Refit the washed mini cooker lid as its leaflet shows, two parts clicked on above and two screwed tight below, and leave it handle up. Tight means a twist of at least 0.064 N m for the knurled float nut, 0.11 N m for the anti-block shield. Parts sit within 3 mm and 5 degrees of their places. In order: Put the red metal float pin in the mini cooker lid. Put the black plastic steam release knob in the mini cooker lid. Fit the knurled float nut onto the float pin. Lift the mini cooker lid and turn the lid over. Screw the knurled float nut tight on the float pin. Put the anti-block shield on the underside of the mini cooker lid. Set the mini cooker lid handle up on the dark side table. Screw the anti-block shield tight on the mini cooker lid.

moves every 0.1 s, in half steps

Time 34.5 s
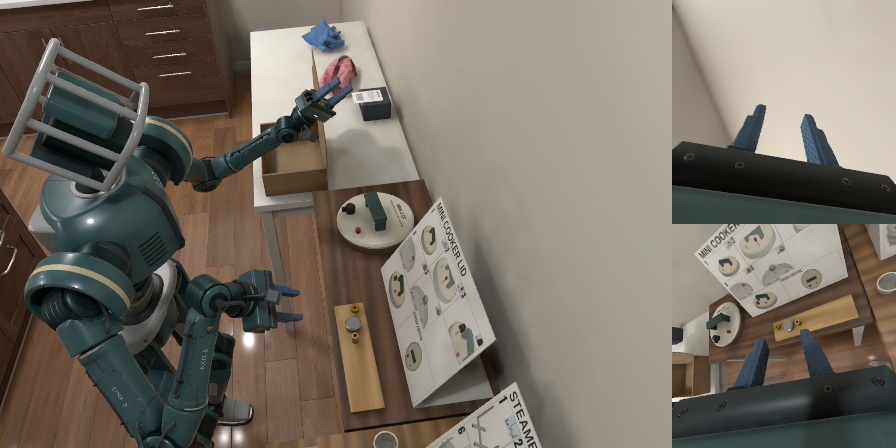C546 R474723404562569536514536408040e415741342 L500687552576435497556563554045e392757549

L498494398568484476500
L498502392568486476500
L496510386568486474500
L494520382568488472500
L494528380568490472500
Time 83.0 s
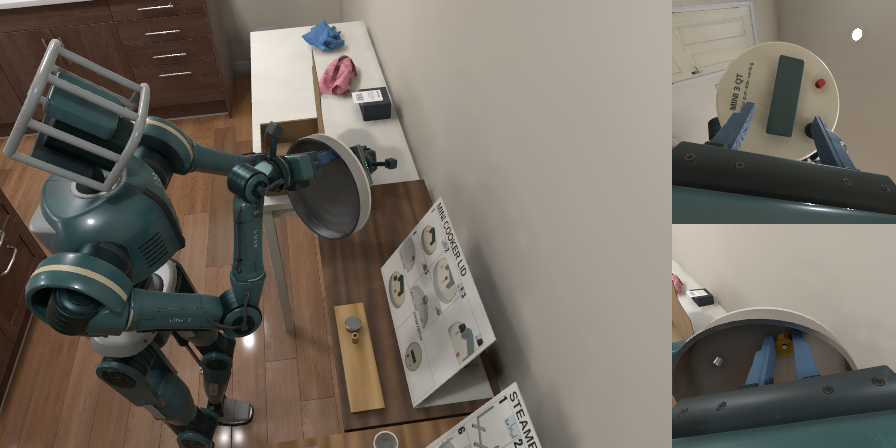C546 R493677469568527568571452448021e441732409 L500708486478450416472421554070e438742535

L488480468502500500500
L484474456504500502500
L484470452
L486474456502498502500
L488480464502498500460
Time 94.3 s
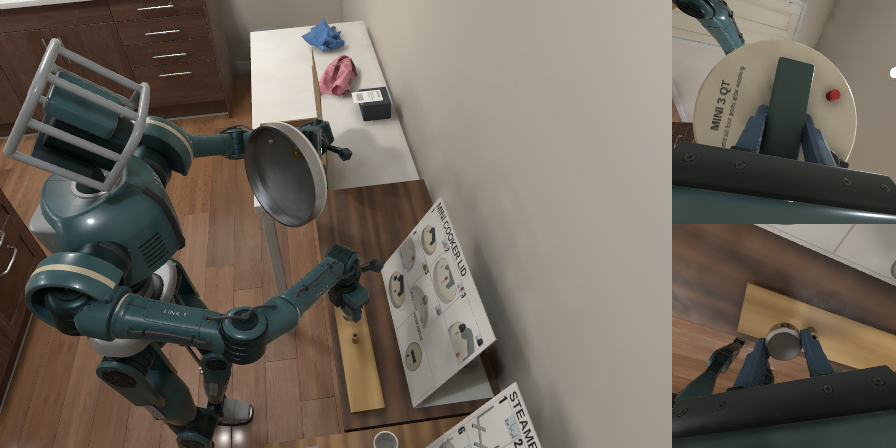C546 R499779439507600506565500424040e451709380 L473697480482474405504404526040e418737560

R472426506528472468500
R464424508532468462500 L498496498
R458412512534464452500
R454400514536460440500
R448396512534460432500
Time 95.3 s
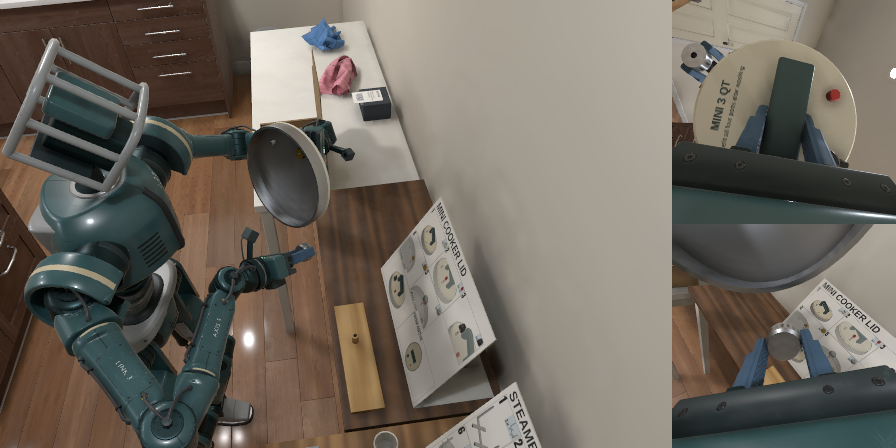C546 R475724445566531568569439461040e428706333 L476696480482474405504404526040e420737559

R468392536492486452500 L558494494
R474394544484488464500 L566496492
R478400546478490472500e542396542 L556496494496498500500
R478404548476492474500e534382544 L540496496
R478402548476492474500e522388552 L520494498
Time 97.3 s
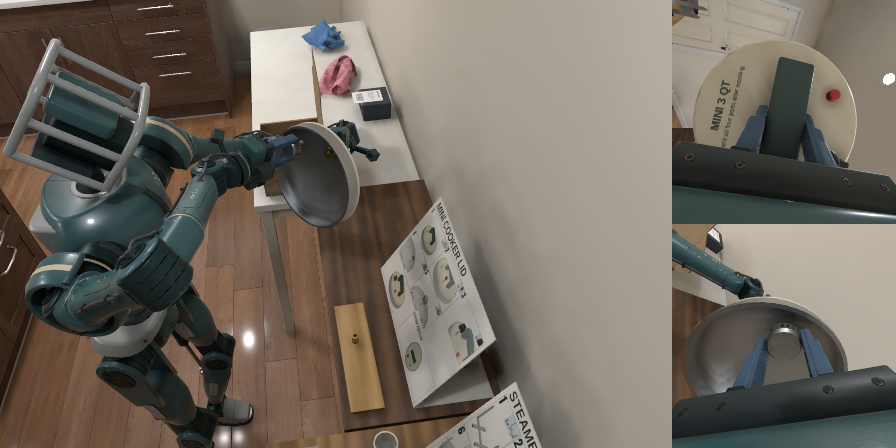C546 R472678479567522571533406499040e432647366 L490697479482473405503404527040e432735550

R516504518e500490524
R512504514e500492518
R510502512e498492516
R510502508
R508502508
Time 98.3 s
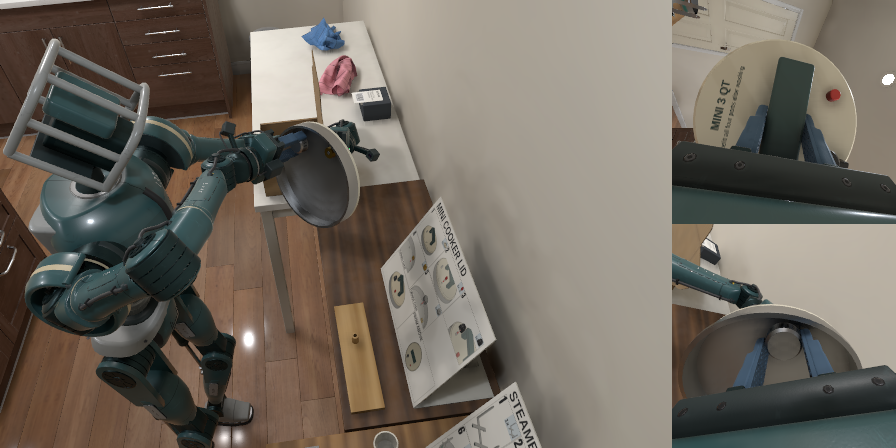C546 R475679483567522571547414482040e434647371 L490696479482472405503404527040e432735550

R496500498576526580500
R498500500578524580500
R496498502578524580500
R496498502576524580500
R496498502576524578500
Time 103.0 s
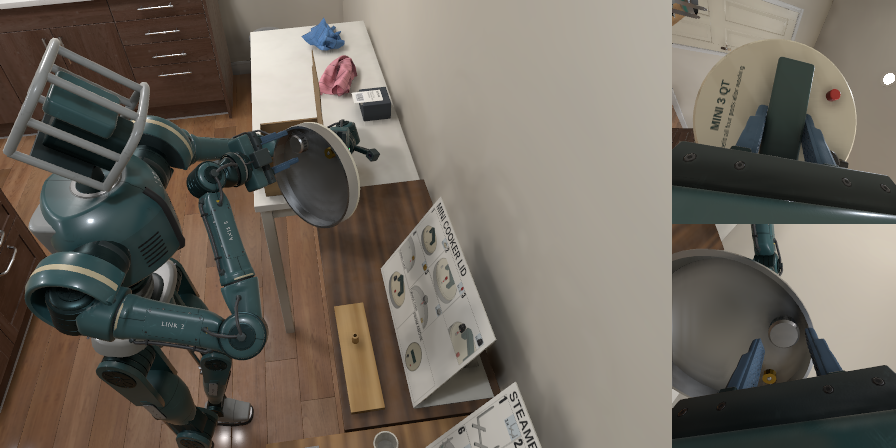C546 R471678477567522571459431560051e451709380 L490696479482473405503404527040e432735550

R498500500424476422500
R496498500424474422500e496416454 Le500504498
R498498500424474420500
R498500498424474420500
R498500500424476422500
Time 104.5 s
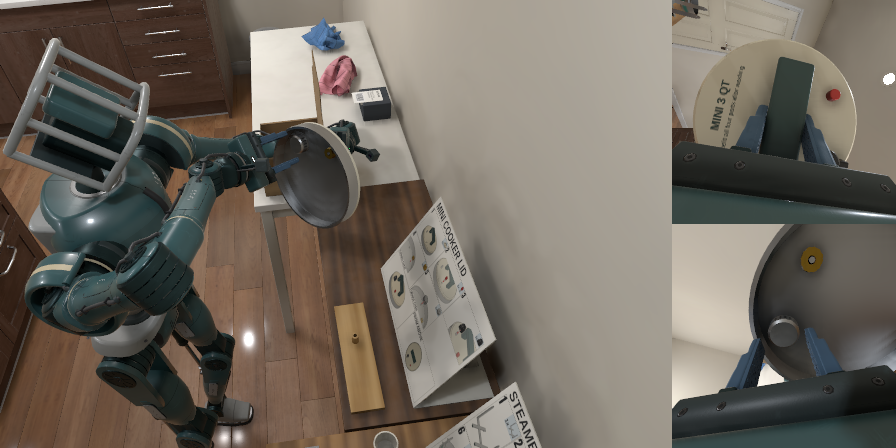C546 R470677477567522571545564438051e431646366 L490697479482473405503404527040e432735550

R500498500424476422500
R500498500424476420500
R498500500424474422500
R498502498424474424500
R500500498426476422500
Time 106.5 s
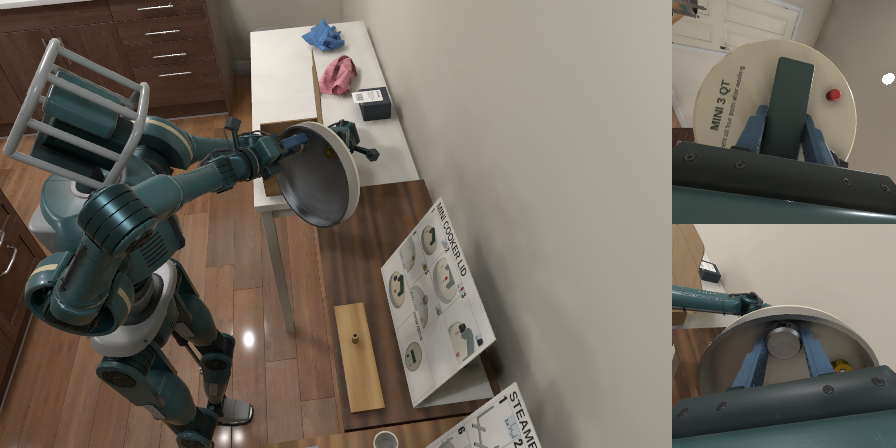C546 R475679483567523571561429465041e420632380 L490696479482472406503404528040e432735550

R500500500576524578500
R498498502576524576500
R498498502576526576500
R498498500576524576500
R498498500576524576500
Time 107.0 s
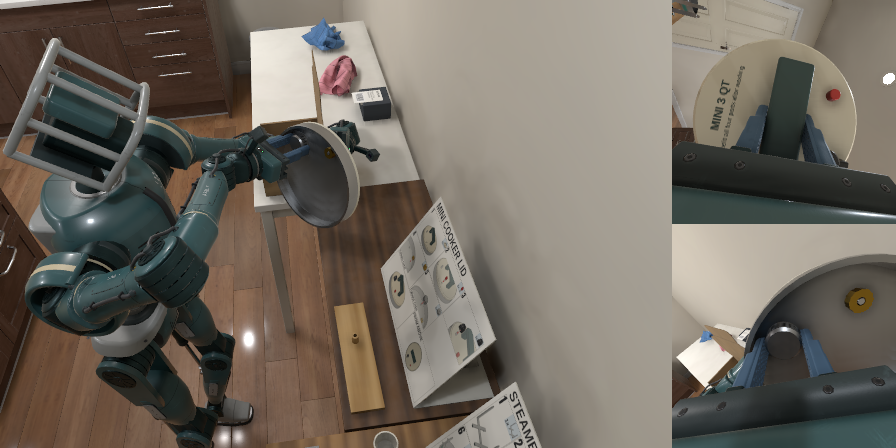C546 R475679483567522571567524430041e436650370 L490696479482472406503404527040e432735550

R498498500576524578500e542574488
R498498502576524578500
R498498502574524576500
R498498502574524578500
R498498500576524578500
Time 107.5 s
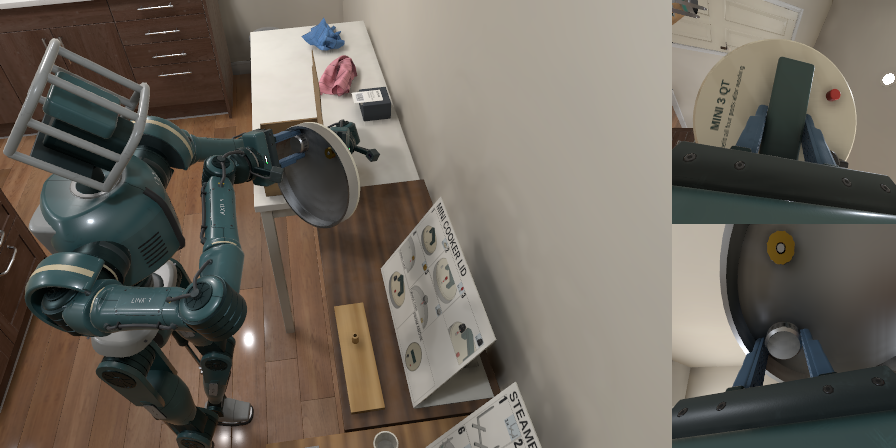C546 R475679483567523571504594466041e447672369 L490696479482472406504404528040e432735550

R498498500576524578500
R498498502574524578500e518574522
R498498502574524578500
R498500502576524578500
R498500500576524578500
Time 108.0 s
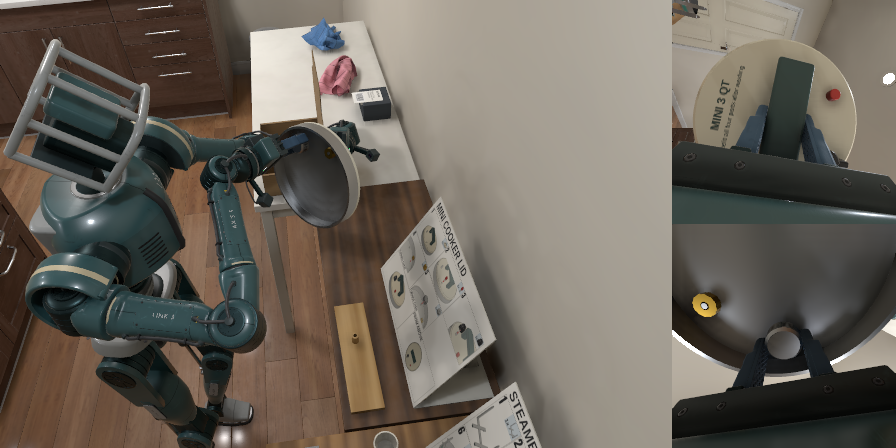C546 R475679483567522571437568538041e452695375 L490697479482472406503404527040e432736550

R498500500574524578500
R498500502574524578500
R498500502574524578500
R498500502576524578500
R498500500576524578500e478572560
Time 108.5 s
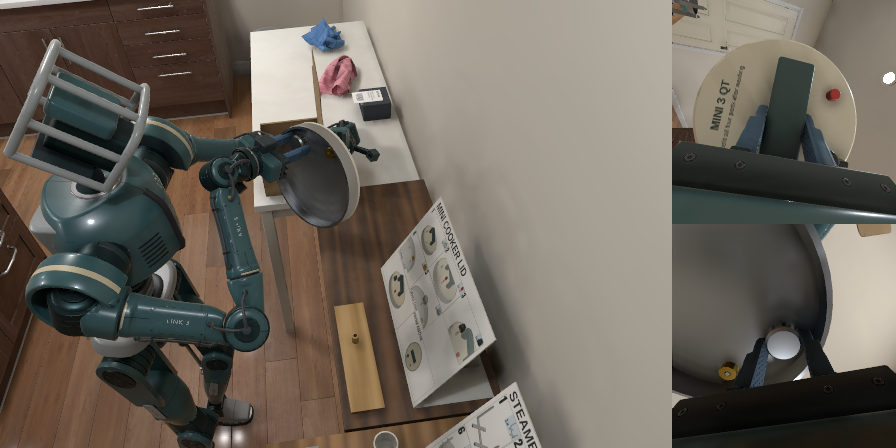C546 R476679482567523571435473571041e450717390 L490697479482472406503404528040e432736550

R498500500576524578500
R498500502576522576500e468560564
R498500502574522574500e478538544
R498500502564520566500e492512516
R498500500556516556500e498502500
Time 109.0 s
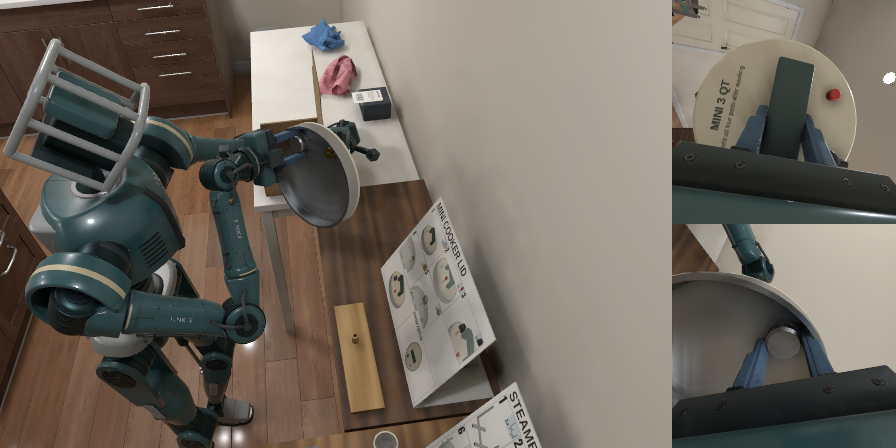C546 R476679482567523571493407537041e444729402 L490696479482473406503404527040e432736550

R498500500552516552500e498502500
R498500502550516552500e502500496
R498500502550516550500e498504502
R498500502548514546500e496506504
R500500500530508530500
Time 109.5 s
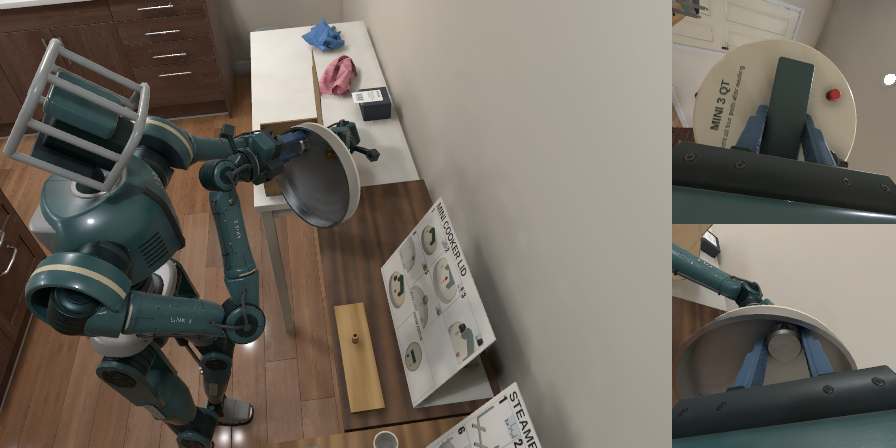C546 R476680483567522571538408493040e444730402 L490697479482473405503404527040e432735550

R500500500
R500502500502502502500e502498496
R500502500500502500504e502498494
R502500498
R502500498504502504500
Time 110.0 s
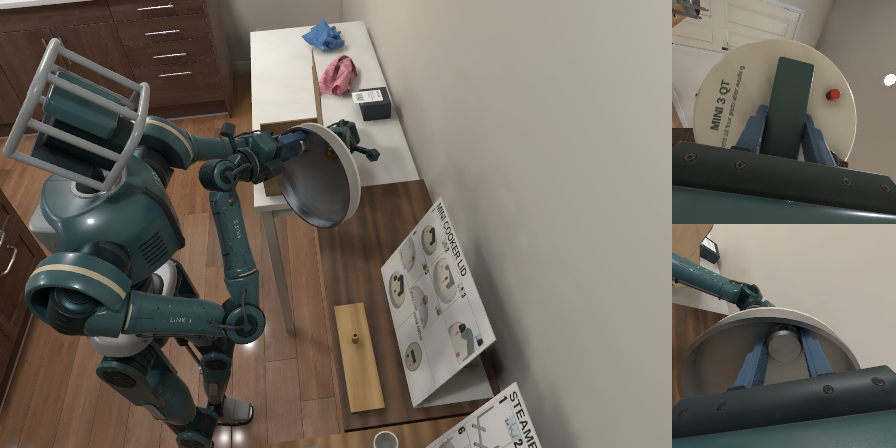C546 R476679483567522571540409491039e444729402 L490697479483473405503404527040e432735550

R502502498516506516500
R500502500526508526500
R500500500520506520500
hold
R500500500
hold
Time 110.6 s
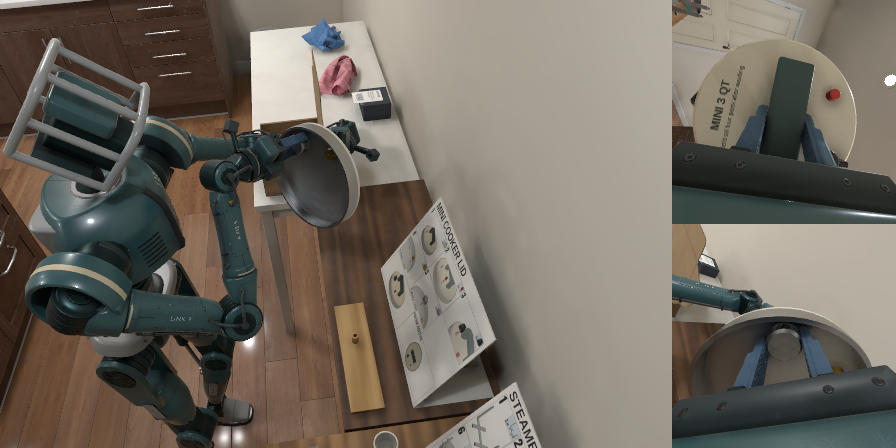C546 R476680482567522571551416478039e441732406 L490697479482474405504404526040e432735551

R500500500502502504512
hold
hold
R498500500502500500500
R494498498
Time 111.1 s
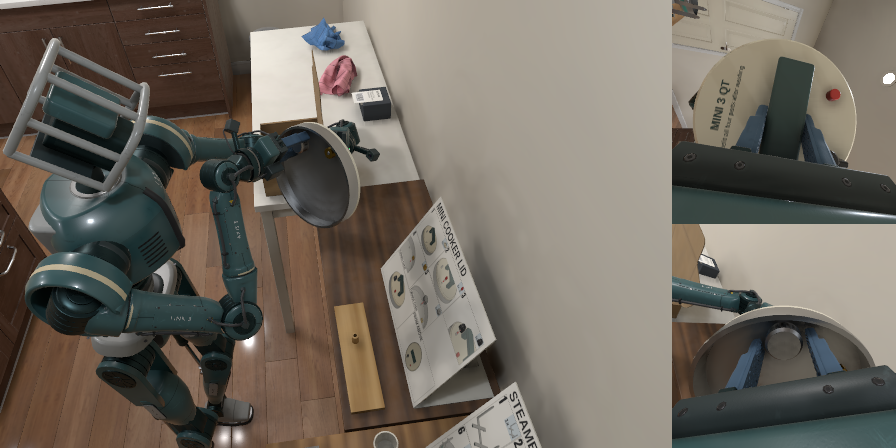C546 R476680483567522571552417477051e441733407 L490696479482472406503404528040e432735550

R482494484
R466488466
R446482444e508494482
R436482424
R454506410494502504500
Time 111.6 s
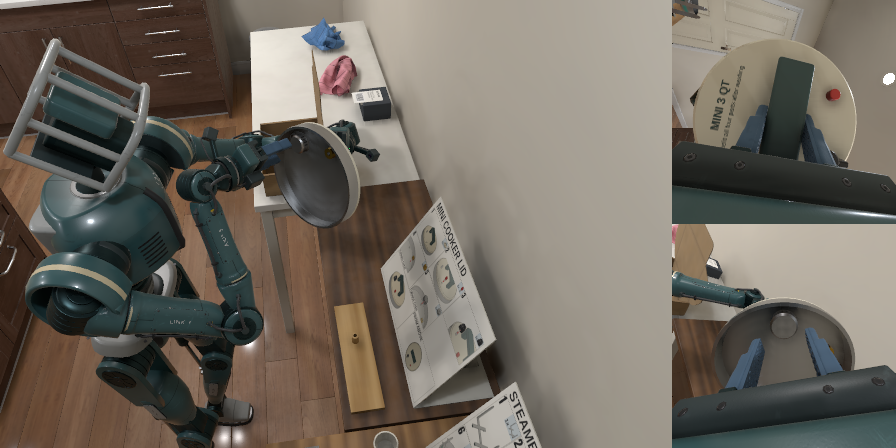C546 R465677471567522571551417477051e442732403 L490697479482473405503404527040e432736550

R482534402488506510500
R506556400486508512500 L500496498
R518566400486508512500e476542424 L500498500
R524570400484508512500e470542416 L504506506502498494500
R526570402484508512500e466532396 L508518514508494486500
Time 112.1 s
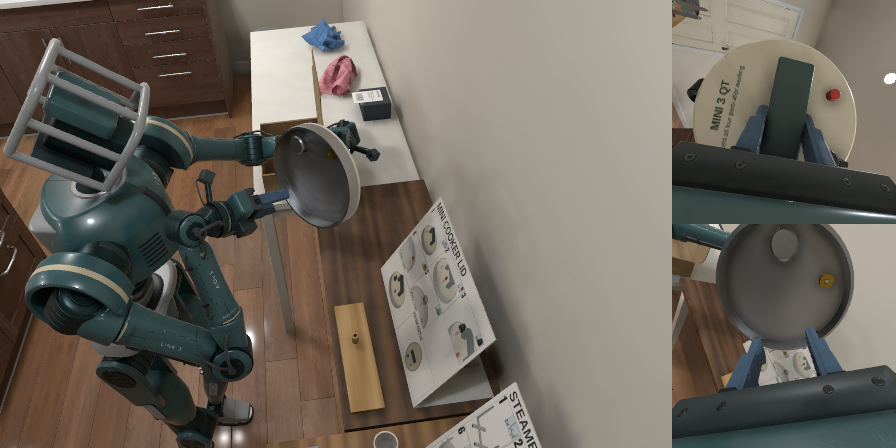C546 R466691444568536563558420484051e437741386 L490697479482474405501403526040e432735550

R526570402484508512500e458524380 L516534526516490478500
R524568400484508512500e446516380 L522546536520488470500
R520570400484508512500e436520400 L524552540524490466500
R516572402486508512500e428526424 L524554542524492464500
R516568404486508512500e428522440 L524552542524492464500
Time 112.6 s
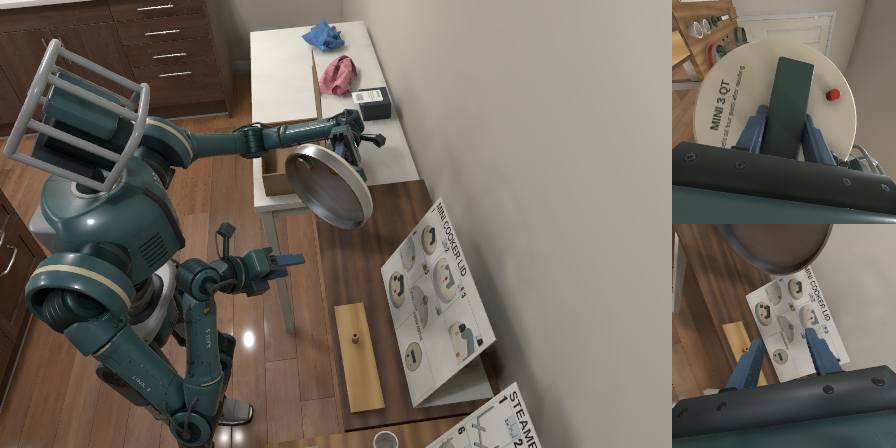C546 R473710417568552552565425490051e422748357 L496711489487501401470405503040e432731554

R518564408486508512500 L524554542524494466500
R514550428488506510500 L524552542526498466500
R510534452492504506500 L526554542526500464500
R506516476496504502500 L526552544526500464500
R500506492 L524554546526502466500
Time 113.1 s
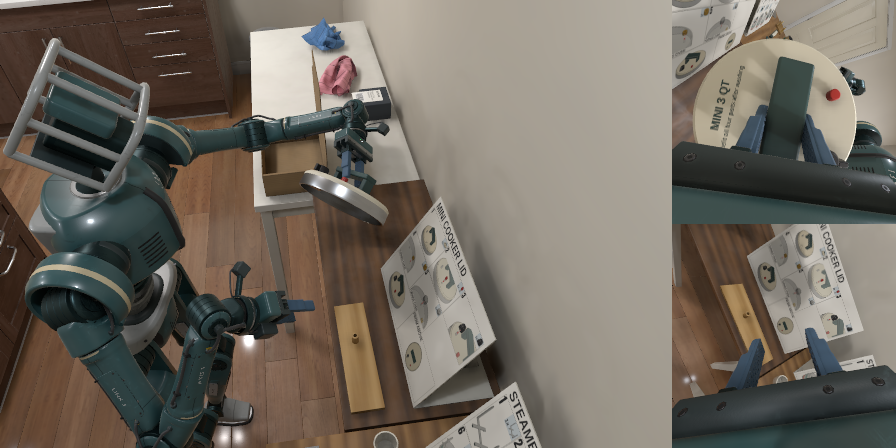C546 R476722400566561544570429494051e410751348 L503727502494532405439424478040e433726556

L524552546528504468500
L524552546528506468500
L524552546528510468500
L524552546530512468500
L524550546530512470500
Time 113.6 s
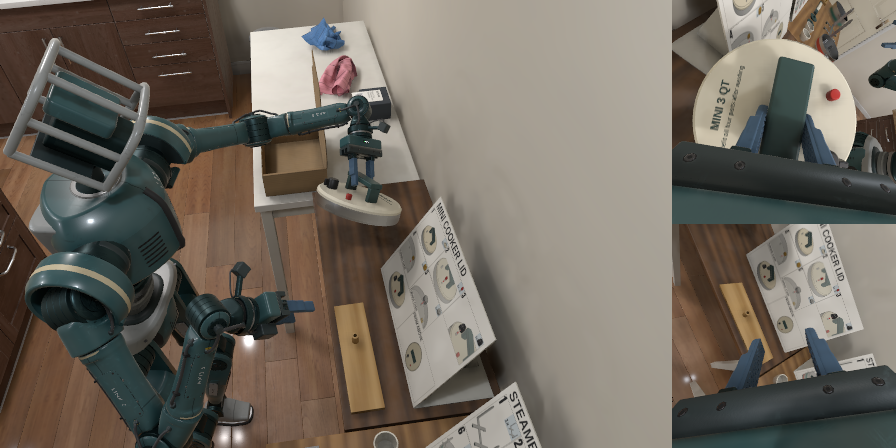C546 R476722400566561543570429493051e410751348 L510743515501559420416456467040e435722556

L524550548530514472500
L524550548530516472500
L524552546532516474500
L522556546530516476500
L520562542528516480500
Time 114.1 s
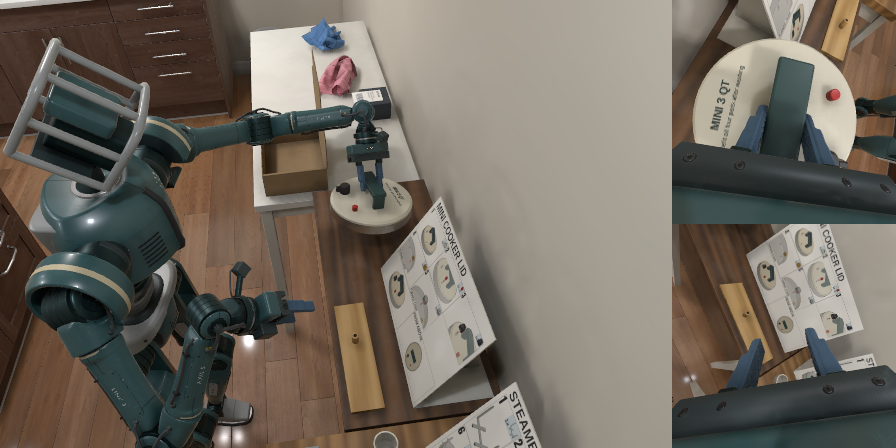C546 R476722400566561543570429493051e410751348 L517759528508580441404490473040e437720555

L512570528518510488500
L506572512508504496500
L500570502
L500560500500500500500
L498544500
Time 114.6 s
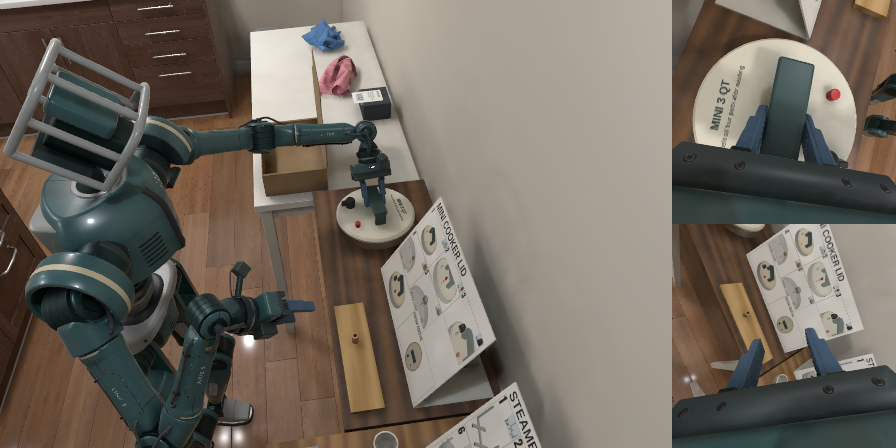C546 R476722400566561543570429493051e410751348 L519779532510585448403498477040e439725550

L498526500
L498516498
L498512500
L498506502
hold
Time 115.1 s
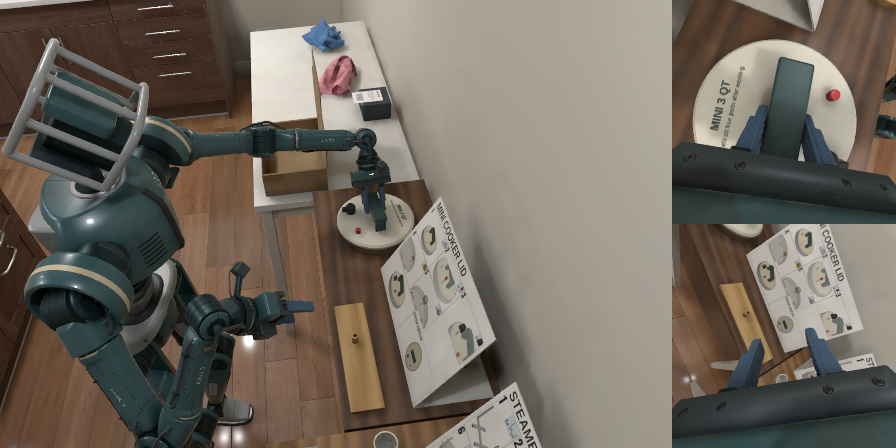C546 R476722400566561543570429493051e410751348 L519783532511585448403499477040e439726549

R502500500
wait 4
R502500500
hold
hold
R502500502
hold
L500496502498500502500
hold
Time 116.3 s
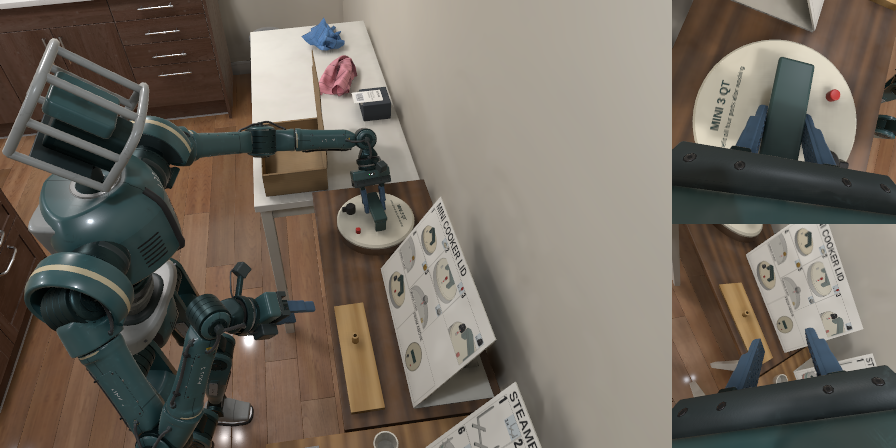C546 R477722400566561543570429493051e410751348 L519783532511585448403499478040e439726549

hold
hold
hold
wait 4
L500500500500500500530
hold
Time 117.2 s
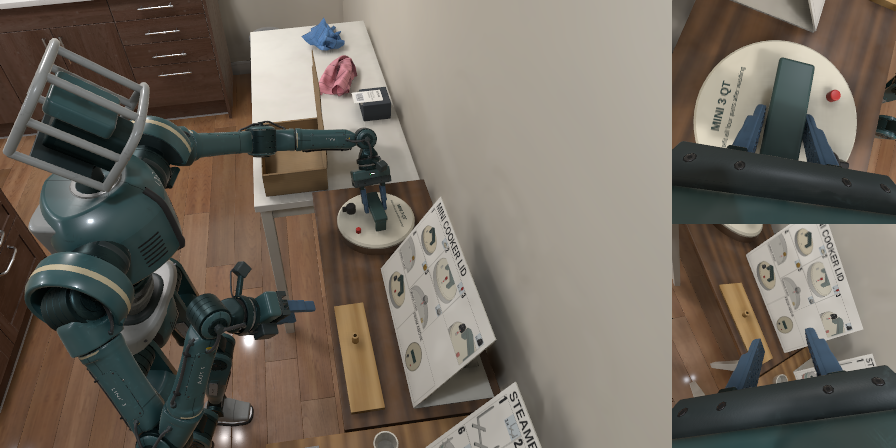C546 R477722400566561543570429493051e410751348 L519783532512585448403499477049e439726549

L498500500
hold
hold
hold
L498494504502500500500
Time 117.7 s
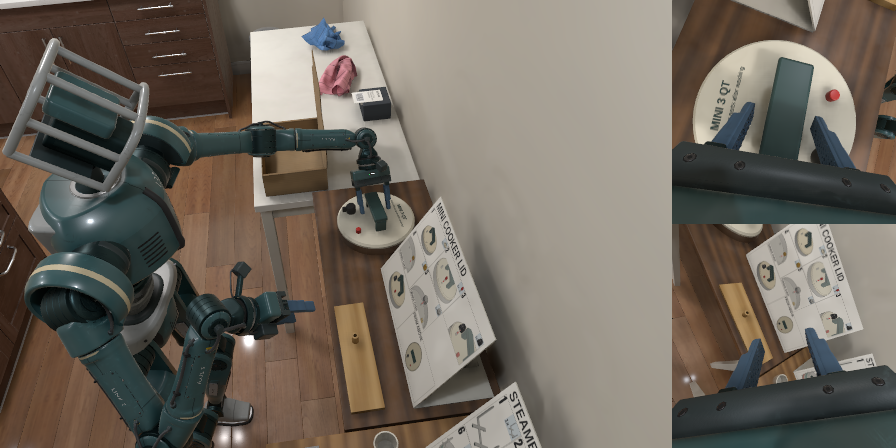C546 R477722400566561543570429493051e410751348 L519783532511585448403499477070e439726549

L494480514
L492456526
L492426534
L492404536
L492398532
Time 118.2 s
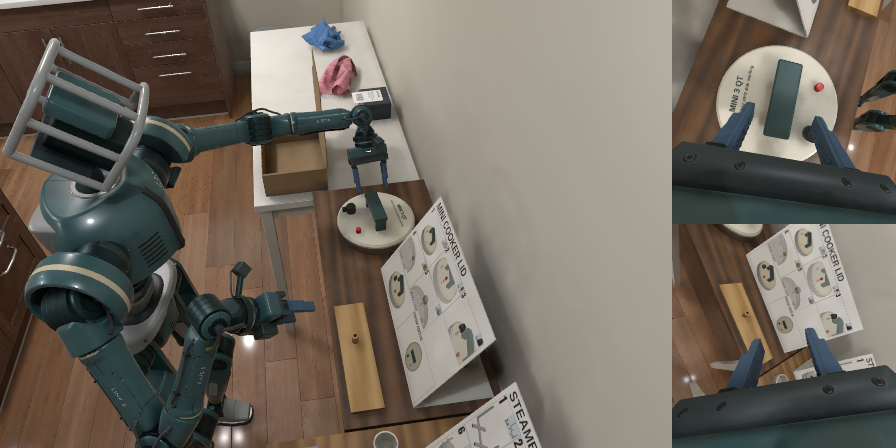C546 R477722400566561543570429493051e410751348 L517765540511585449403499477070e437720555

L494412526
L496436518
L498462510
hold
L500498500
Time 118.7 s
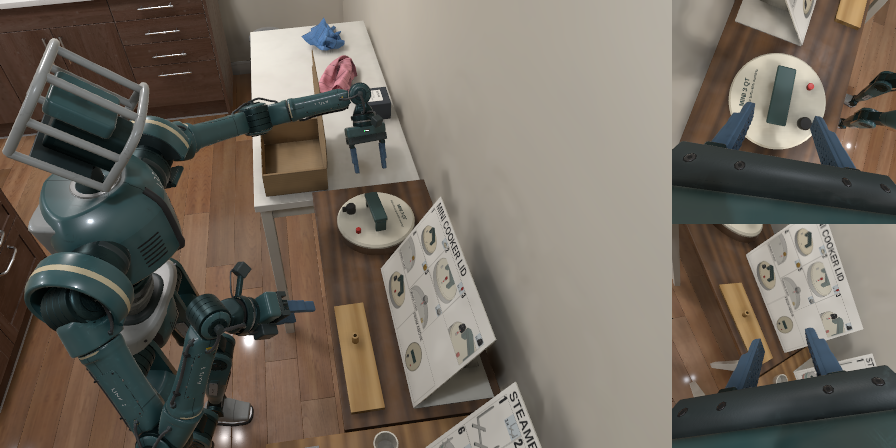C546 R477722400566561543570429493051e410751348 L516753543511585449403499477070e437714558

hold
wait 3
L502502500
hold
hold
hold
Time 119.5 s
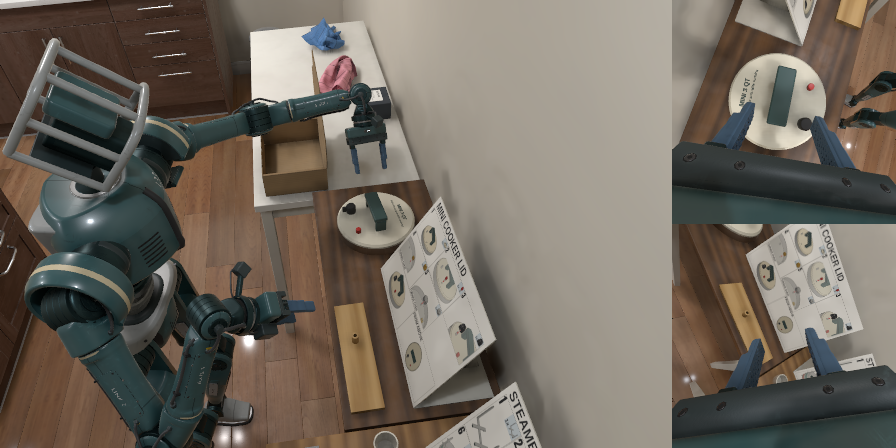C546 R477722400566561543570429493051e410751348 L516753543511585449403499477070e437714558

hold
hold
hold
hold
hold
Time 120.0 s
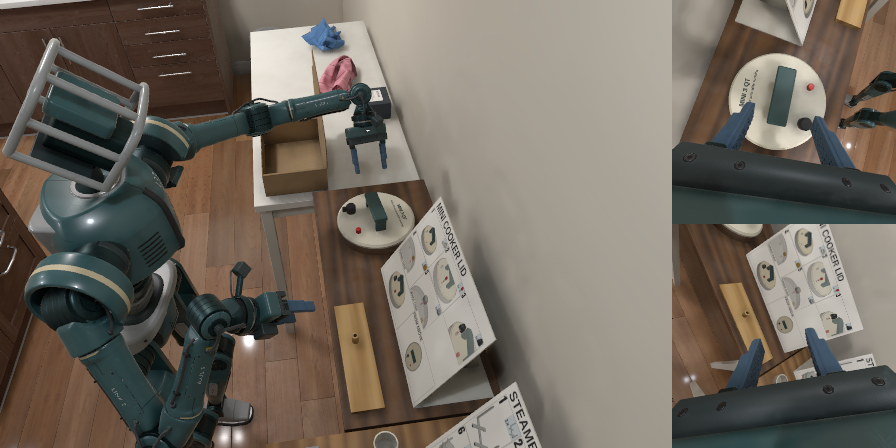C546 R477722400566561543570429493051e410751348 L516753543511585449403499477070e437714558

done
